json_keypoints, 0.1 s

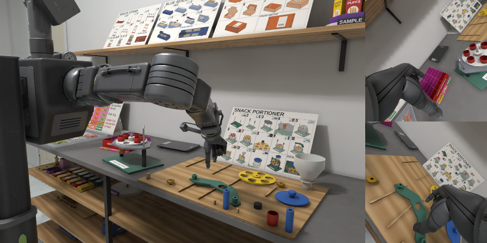R 359 -432 135, 1 1 -100, 100 10 1, 37, tips 13 5 105, 13 73 106, 5 37 62, -9 34 55, -18 33 50. L 503 321 331, 0 0 -100, -92 39 0, 54, tips 13 6 104, 12 -85 105, 5 -36 62, -8 -34 55, -18 -32 50. Base. Camera -448 -795 420, 85 50 -16, 51 -86 1
{"right": {"points": [358.8, -432.4, 254.9, 331.0, -434.5, 134.8, 387.8, -428.9, 135.1], "thumb": [12.5, 5.3, 104.6], "index": [12.9, 73.2, 105.8], "middle": [5.1, 36.6, 62.2], "ring": [-8.6, 34.3, 55.0], "little": [-17.9, 32.5, 50.0]}, "left": {"points": [503.0, 320.8, 450.8, 468.7, 335.7, 330.9, 537.0, 306.5, 330.8], "thumb": [12.8, 6.1, 104.4], "index": [12.3, -85.0, 105.1], "middle": [5.3, -36.4, 61.9], "ring": [-8.2, -33.9, 55.3], "little": [-17.6, -32.4, 50.0]}, "base": [0.0, 0.0, 0.000]}

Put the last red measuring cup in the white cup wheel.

{"right": {"points": [337.9, -497.7, 237.3, 309.7, -497.8, 117.2, 366.5, -497.7, 117.3], "thumb": [12.6, 4.7, 104.5], "middle": [5.5, 37.0, 62.2], "ring": [-8.7, 34.4, 54.3], "little": [-17.2, 32.6, 49.3]}, "left": {"points": [502.8, 320.7, 451.1, 468.5, 335.6, 331.2, 536.9, 306.4, 331.1], "thumb": [12.8, 6.2, 104.4], "index": [12.4, -85.0, 105.2], "middle": [5.3, -36.4, 61.3], "ring": [-8.2, -34.0, 55.4], "little": [-17.9, -32.9, 49.6]}, "base": [0.0, 0.1, 0.000]}
